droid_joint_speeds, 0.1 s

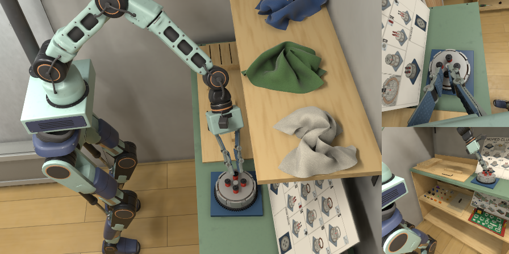R joints 11 42 -14 93 -40 33 -91, 562 -349 973, 11 -57 -82, -98 -21 2, 15. Torso joints 398. Base. Camera 476 -1106 2109, -2 63 -77, 99 -8 -9

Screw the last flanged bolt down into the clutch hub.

[1.21, -0.22, 1.12, -0.07, 0.62, -0.01, -1.80, 0.89, 0.000, 0.000, 0.000, 0.00]
